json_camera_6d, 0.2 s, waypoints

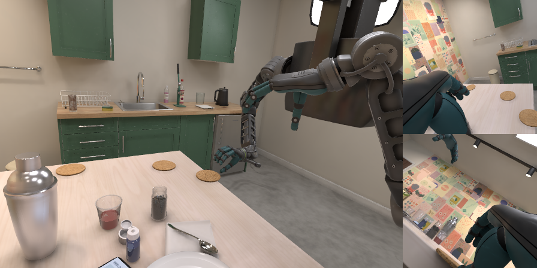R 84 135 942, -70 57 -44, -21 -74 -64, 39, tips 15 19 124, 21 72 125, 4 74 125, -13 74 121. L 168 -45 537, -24 74 62, 88 44 -19, 96, tips 15 12 123, 21 -106 124, 4 -106 125, -13 -107 122. Base. Camera 418, 8 -96 -28
{"right": {"position": [0.084, 0.135, 0.942], "rotation": [0.685, 0.353, -0.637, -0.207, -0.744, -0.635], "gripper": 0.039, "thumb": [0.015, 0.019, 0.124], "index": [0.021, 0.072, 0.125], "middle": [0.004, 0.074, 0.125], "ring": [-0.013, 0.074, 0.121]}, "left": {"position": [0.168, -0.045, 0.537], "rotation": [0.414, -0.501, 0.760, 0.878, 0.441, -0.188], "gripper": 0.096, "thumb": [0.015, 0.012, 0.123], "index": [0.021, -0.106, 0.124], "middle": [0.004, -0.106, 0.125], "ring": [-0.013, -0.107, 0.122]}, "base": [0.000, 0.000, 0.000]}

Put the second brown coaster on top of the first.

{"right": {"position": [0.084, 0.150, 0.946], "rotation": [0.642, 0.359, -0.677, -0.151, -0.807, -0.571], "gripper": 0.040, "thumb": [0.015, 0.019, 0.124], "index": [0.021, 0.074, 0.125], "middle": [0.004, 0.074, 0.125], "ring": [-0.013, 0.074, 0.121]}, "left": {"position": [0.169, -0.045, 0.537], "rotation": [0.415, -0.501, 0.759, 0.878, 0.441, -0.188], "gripper": 0.096, "thumb": [0.015, 0.012, 0.123], "index": [0.021, -0.106, 0.124], "middle": [0.004, -0.106, 0.125], "ring": [-0.013, -0.107, 0.122]}, "base": [0.000, 0.000, 0.000]}
